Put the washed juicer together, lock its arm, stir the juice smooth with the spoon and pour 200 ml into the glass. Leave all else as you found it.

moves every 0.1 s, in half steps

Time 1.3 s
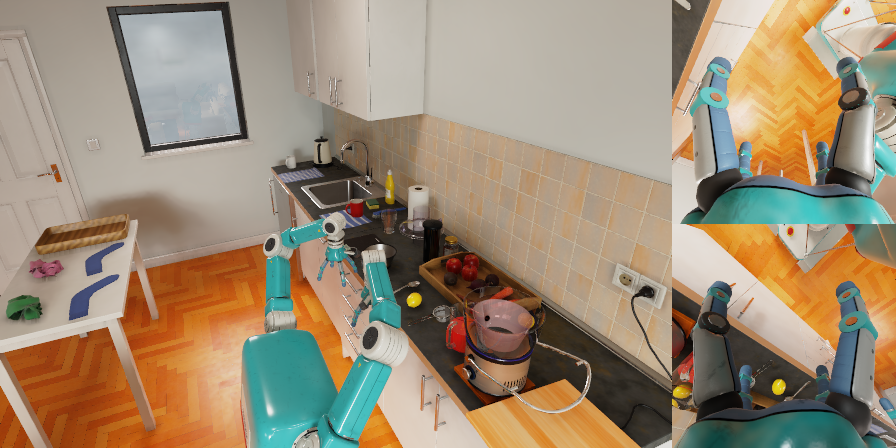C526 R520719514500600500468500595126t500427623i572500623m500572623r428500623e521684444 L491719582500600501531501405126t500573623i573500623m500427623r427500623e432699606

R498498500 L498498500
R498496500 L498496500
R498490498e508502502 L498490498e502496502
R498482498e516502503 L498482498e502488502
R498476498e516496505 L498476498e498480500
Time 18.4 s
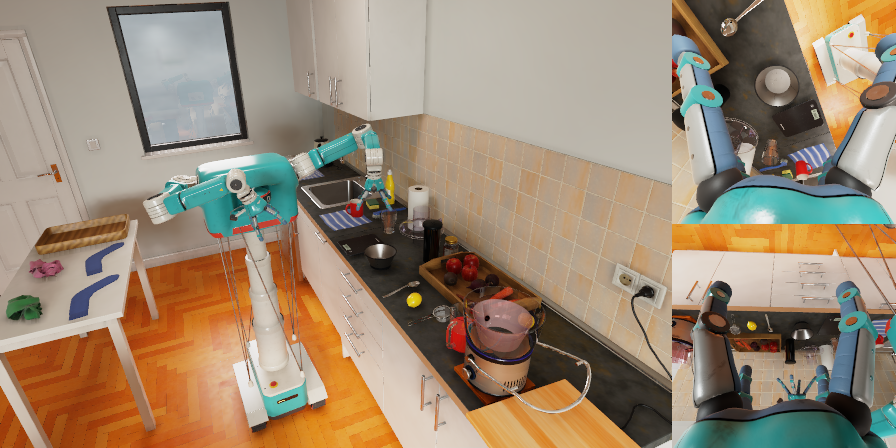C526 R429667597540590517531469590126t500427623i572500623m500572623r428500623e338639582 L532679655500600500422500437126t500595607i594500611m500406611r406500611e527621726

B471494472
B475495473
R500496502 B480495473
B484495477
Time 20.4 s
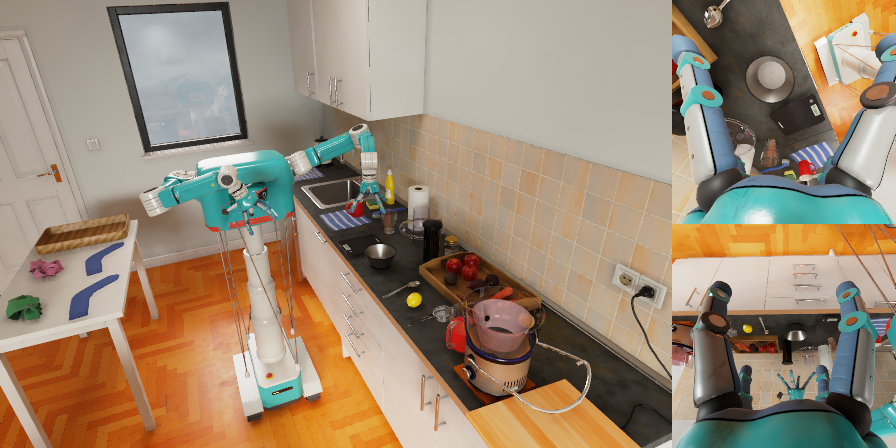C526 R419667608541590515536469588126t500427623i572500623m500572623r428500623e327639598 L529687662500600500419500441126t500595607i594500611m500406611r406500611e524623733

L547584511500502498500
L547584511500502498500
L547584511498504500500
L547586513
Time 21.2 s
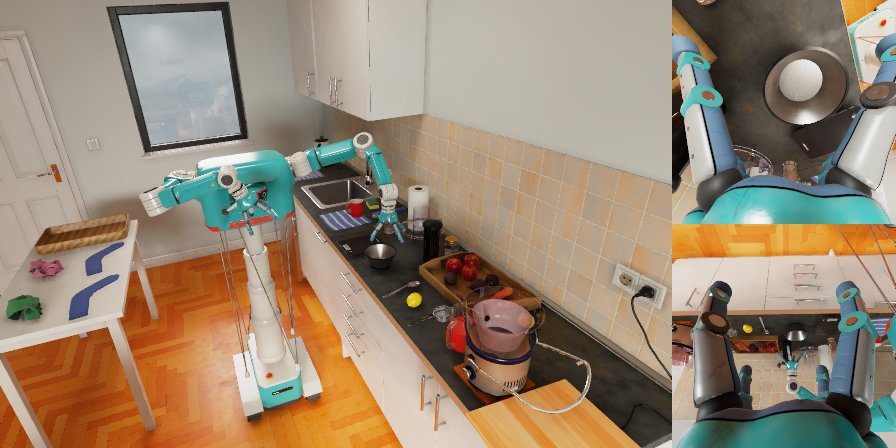C526 R419667608541590515536469588126t500427623i572500623m500572623r428500623e327639598 L549724667500600500417500444126t500595607i594500611m500406611r406500611e527631723

L512520505
hold
hold
hold
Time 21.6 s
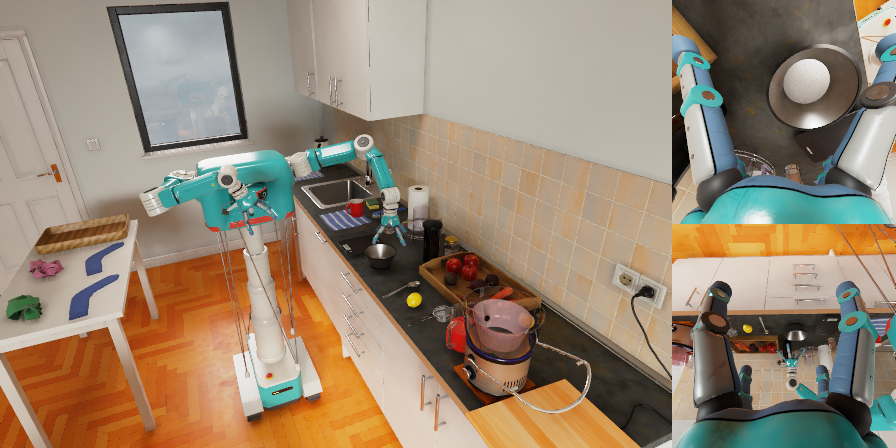C526 R419667608541590515536469588126t500427623i572500623m500572623r428500623e327639598 L550727667500600500417500444126t500595607i594500611m500406611r406500611e528633722

L483510509t500498503i508500492m500492492r492500492
L465526518i500500499m500500499r500500499
L455544525i499500500m500501500r501500500
L453560525t500498501i506500494m500494494r494500494
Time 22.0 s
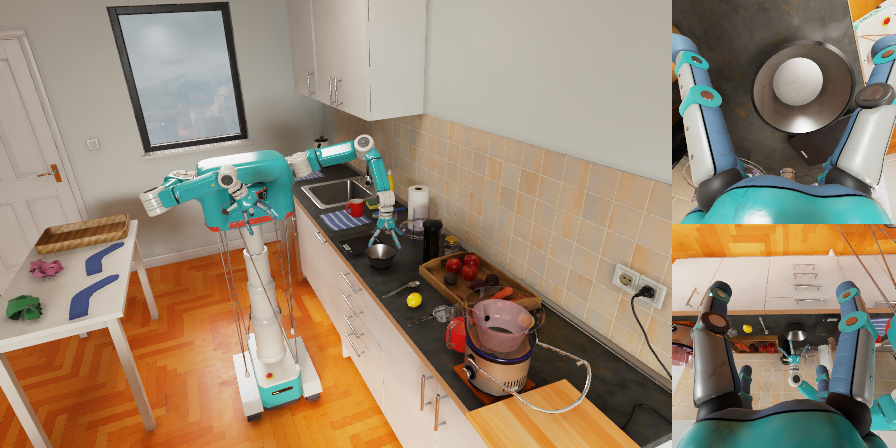C526 R419667608541590515536469588126t500427623i572500623m500572623r428500623e327639598 L544733670500600500417500444126t500593610i593500611m500407611r407500611e528634723

L467568516t500491505i498500502m500502502r502500502
L486564507t500500499i505500495m500495495r495500495
L496550502t500499501i501500499m500499499r499500499
L498534502t500491505i493500505m500507505r507500505
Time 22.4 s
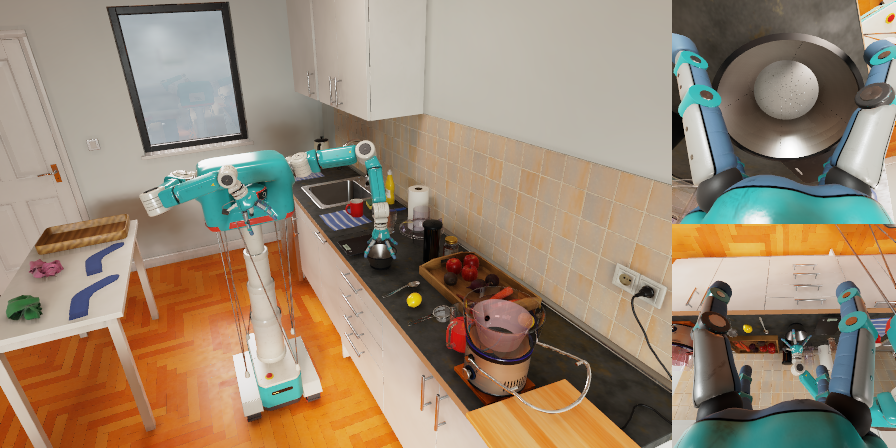C526 R419667608541590515536469588126t500427623i572500623m500572623r428500623e327639598 L540747672500600500417500445126t500590611i595500610m500405610r405500610e529639718

L498516502t500502499i507500493m500493493r493500493
Li500500499m500500499r497500497
Lt500499501i507500494m500494494r495500495
Lt500497502i503500497m500497497r498500498
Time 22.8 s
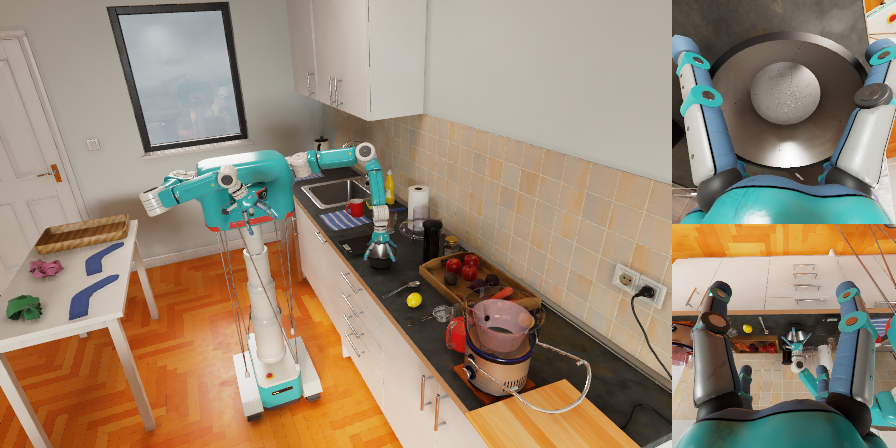C526 R419667608541590515536469588126t500427623i572500623m500572623r428500623e327639598 L540749672500600500417500444126t500590612i593500611m500407611r405500610e529641717

Lt500494504i505500496m500495496r497500497
Lt500499500i502500498m500496497r498500498
Li499500501m500499499r499500499
Lt500495503i497500502m500502501r501500500
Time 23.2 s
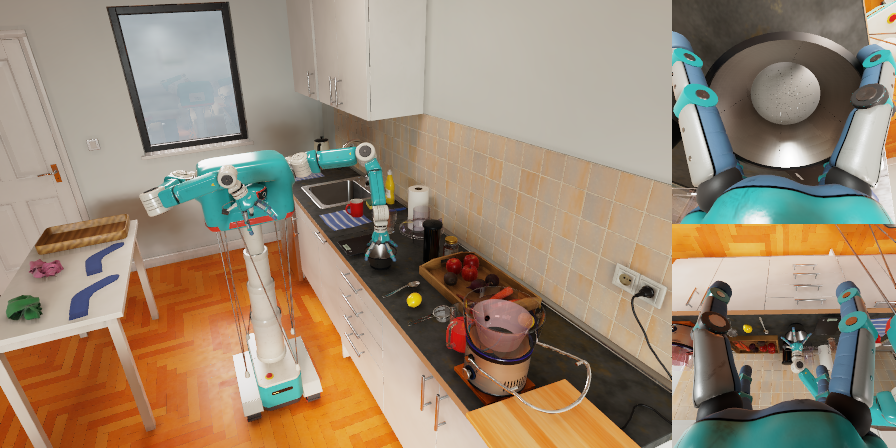C526 R419667608541590515536469588126t500427623i572500623m500572623r428500623e327639598 L540749672500600500417500445126t500586614i596500608m500404609r405500610e529641717

Lt500493504i497500502m500502502r501500501
Li497500503m500502502r502500502
Lt500495503i498500502m500502502r502500502
L500500502t500495502i498500501m500503502r503500502
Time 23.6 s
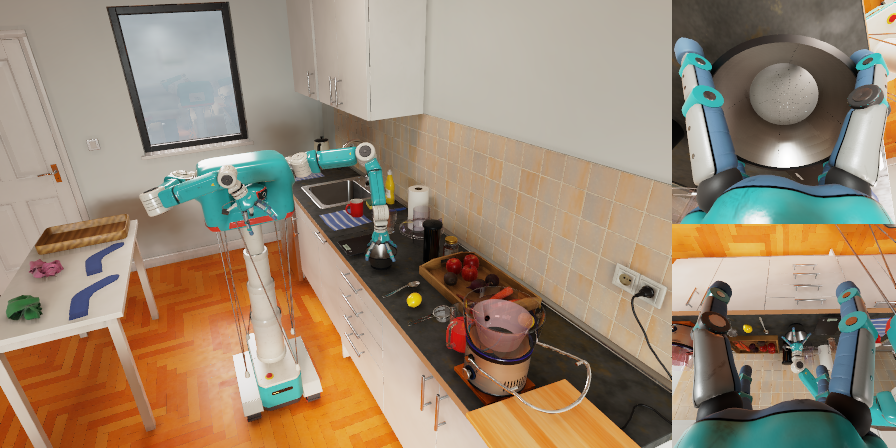C526 R419667608541590515536469588126t500427623i572500623m500572623r428500623e327639598 L540749672500600500417500445126t500580617i591500613m500407612r407500612e529641717

Lt500494503i496500502m500505503r505500503
L500498502t500493503i495500503m500506504r506500504
L500494502t500497502i500500499m500501501r501500501
L500486502i502500498m500499500
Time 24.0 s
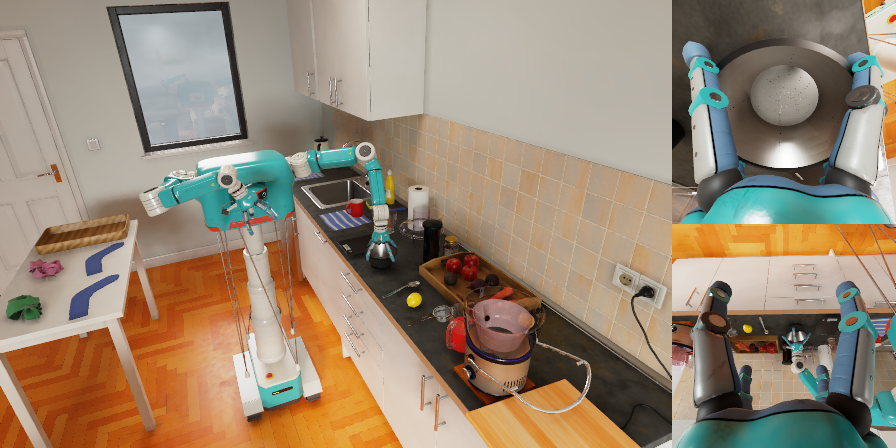C526 R419667608541590515536469588126t500427623i572500623m500572623r428500623e327639598 L540748672500600500417500445126t500577619i588500616m500410613r409500613e529640717

L500472502t500500501i505500496m500499499r501500500
L500456502i505500496m500499499r499500499
L500436500t500500501i503500497m500501500r500500499e495466524
L502420496t500498501i501500499m500501500r501500501
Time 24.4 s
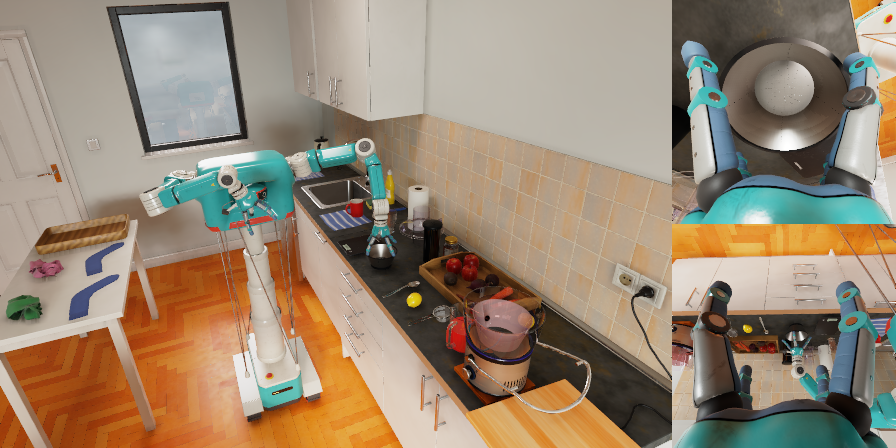C526 R419667608541590515536469588126t500427623i572500623m500572623r428500623e327639598 L540740672500600500417500444126t500577620i589500615m500411615r409500613e528635722

L503430490500498500500t500497501i499500500m500501500r503500502
L504464494t500500501i513500488m500487488r500500499
Lt500494503i507500493m500493493r505500502
L500498502i506500494m500494494r506500503
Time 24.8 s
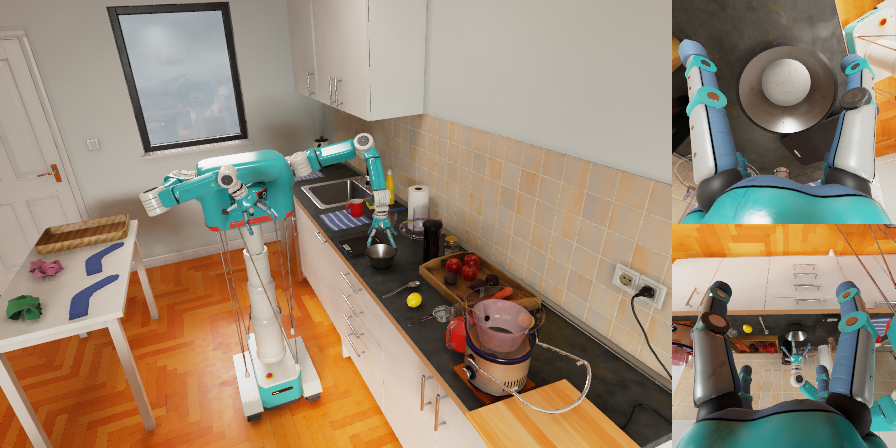C526 R419667608541590515536469588126t500427623i572500623m500572623r428500623e327639598 L541731670500600500417500444126t500575622i591500613m500409613r412500614e527632725

Lt500493502i502500497m500498497r509500506
Lm500497497r513500508
Lt500498500i503500496m500497496r512500506
Li515500486m500485486r513500504
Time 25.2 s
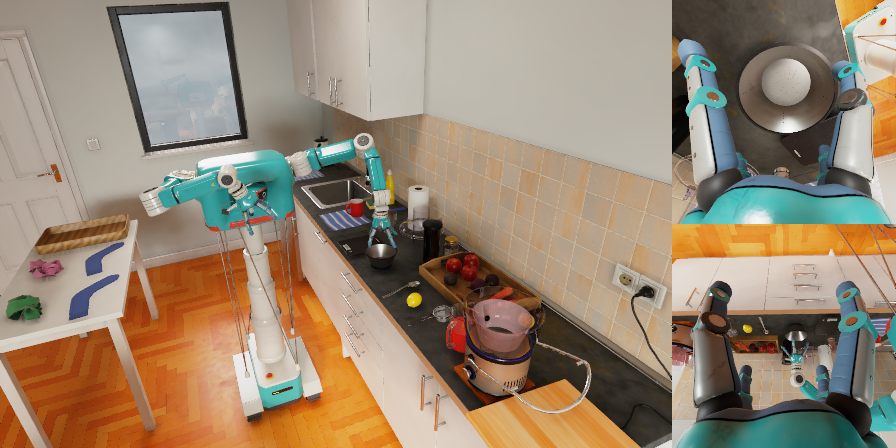C526 R419667608541590515536469588126t500427623i572500623m500572623r428500623e327639598 L540731671500600500417500444126t500568624i590500614m500410614r424500621e527632725

Lr505500502
Lr505500501
Lt500503499i502500498m500498498r503500501
Lt500502500i493500507m500507507r516500503
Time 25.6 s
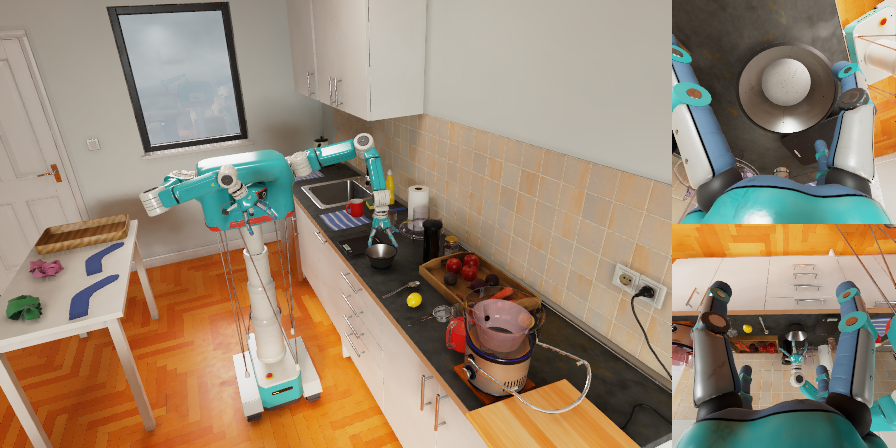C526 R419667608541590515536469588126t500427623i572500623m500572623r428500623e327639598 L541731671500600500417500444126t500568623i602500603m500398603r432500623e527632725

Lt500506499i498500502m500502502r501500500
Lt500499500i490500507m500510507r498500499
Lt500497500i490500506m500510506
Li489500508m500511508
